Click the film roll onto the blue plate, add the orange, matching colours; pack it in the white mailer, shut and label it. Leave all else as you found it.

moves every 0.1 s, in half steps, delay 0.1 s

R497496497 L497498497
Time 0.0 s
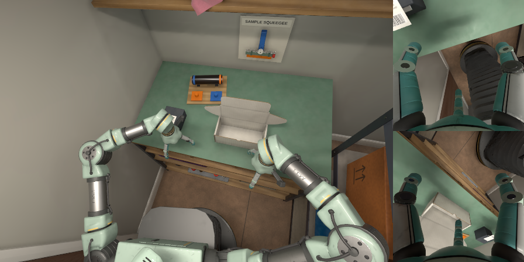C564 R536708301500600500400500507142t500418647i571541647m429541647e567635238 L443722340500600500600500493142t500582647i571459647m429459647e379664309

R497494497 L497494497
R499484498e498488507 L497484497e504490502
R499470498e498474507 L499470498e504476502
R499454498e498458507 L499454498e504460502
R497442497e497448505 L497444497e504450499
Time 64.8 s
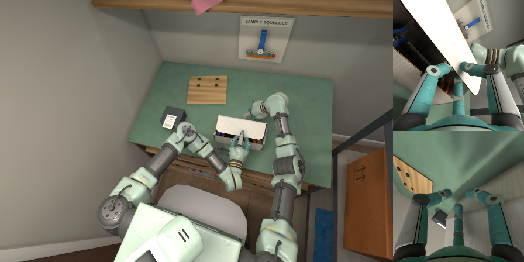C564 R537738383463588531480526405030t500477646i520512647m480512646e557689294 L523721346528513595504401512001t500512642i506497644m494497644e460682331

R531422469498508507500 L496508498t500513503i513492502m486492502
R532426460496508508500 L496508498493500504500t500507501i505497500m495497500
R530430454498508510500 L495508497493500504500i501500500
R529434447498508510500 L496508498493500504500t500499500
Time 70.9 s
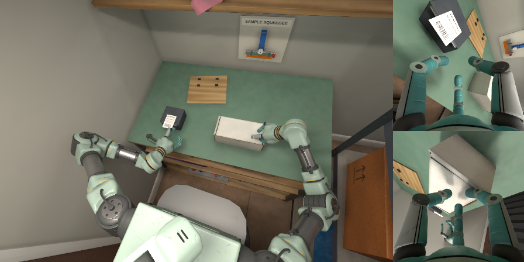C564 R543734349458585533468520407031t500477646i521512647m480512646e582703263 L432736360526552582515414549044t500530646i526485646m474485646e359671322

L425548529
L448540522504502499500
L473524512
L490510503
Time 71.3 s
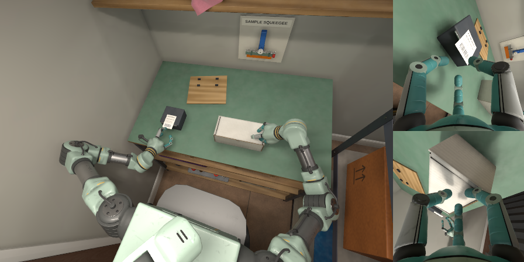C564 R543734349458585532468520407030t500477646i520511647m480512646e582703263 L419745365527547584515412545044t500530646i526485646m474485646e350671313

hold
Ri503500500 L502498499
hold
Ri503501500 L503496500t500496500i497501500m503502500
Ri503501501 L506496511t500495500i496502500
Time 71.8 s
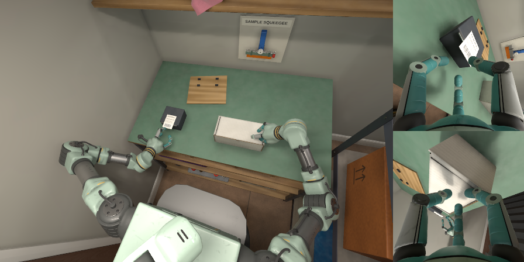C564 R543734349458585532468520407030t500477646i520511646m480512646e582703263 L418746365527547584515412545044t500530646i526485646m474485646e350671313

L508494522m504502500
L511494532t500495500i497502500m504502500
L511494535t500495500i497502500m504502500
Ri503501501 L512494534t500495500i497502500m504502500
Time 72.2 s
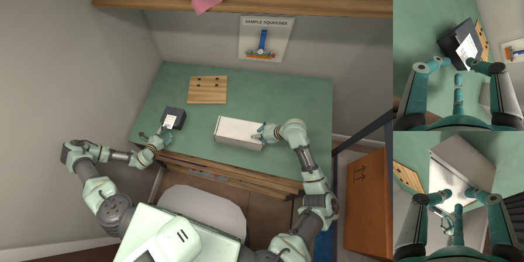C564 R543734349458585532468520407030t500477646i520511647m480512646e582703263 L419745369527547584515412545034t500524646i522487646m478487646e351671314

L510494531t500495500i497502500m504503500
Ri502502501 L508496519t500495500i497502500
L505496509t500495500i497502500m504503500
Lt500495500i496502500m504502500
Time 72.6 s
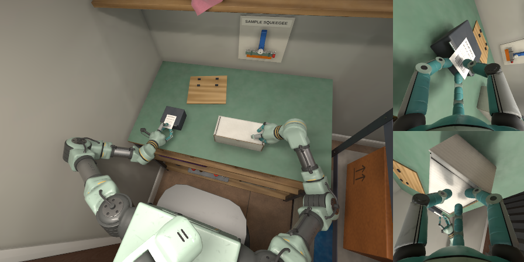C564 R543734349458585532468520407030t500477646i520511647m480512646e582703263 L421745375527547584515412545024t500518646i518490646m483490646e353670316

Lt500495500m504502500
Lt500495500i496502500m504502500
Lt500495500i496502500m504502500
Lt500495500m504502500
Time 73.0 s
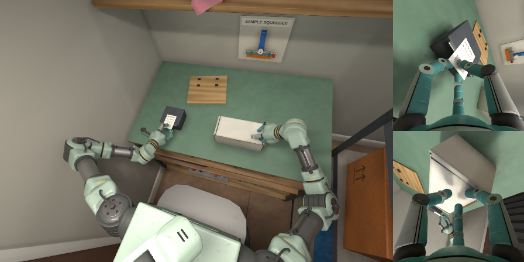C564 R543734349458585533468520407030t500477646i520511647m480512646e582703263 L421745375527547584515412545013t500511647i515492646m487492646e353670316

Lt500495500i496502500m504503500
Lt500501500i496502500m500501500
Lt500499499i500501500m501501499
Lt500494497i496503497m506504497
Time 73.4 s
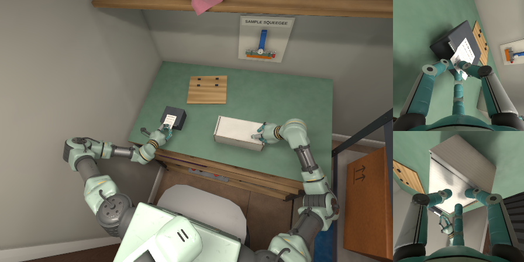C564 R543734349458585533468520407030t500477646i520511647m480512646e582703263 L421745375527547584515412545008t500510647i511493647m489493647e353670316

L502496499t500490495i491506494m511507494
L505486496t500487494i487507492m514508492
L508474494m511508493
L512464493i492506494m510507493
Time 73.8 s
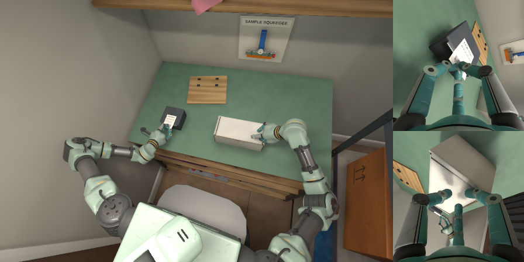C564 R543734349458585533468520407030t500477646i520511647m480512646e582703263 L421744375527547584515412544000t500508646i507495644m494495645e353670316

Ri503502501 L519458489e502484506
L537446488t500490494i493506495e511482517
L558440486
L583438481
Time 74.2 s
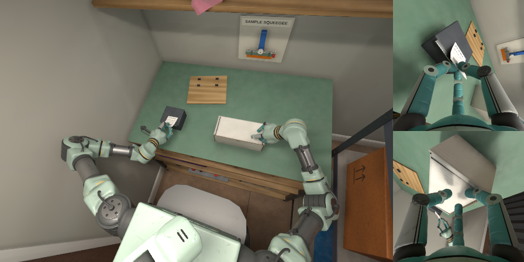C564 R543734349458585533468520407030t500477646i520511647m480512646e582703263 L425736373527547584515412545000t500507646i506495643m494495645e353667317

L601442478
L612450475
L617458475e599524569
L619468474500498500500e611530569
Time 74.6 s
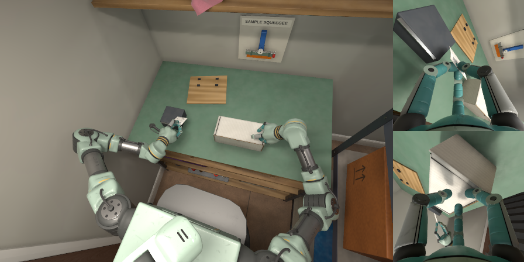C564 R543734349458585533468520407030t500477646i520511647m480512646e582703263 L443727370527547584515412545000t500507646i506495643m494495645e362668325

L620472476e619534562
L622478474e624538553
L620480476e629536543
L622484474
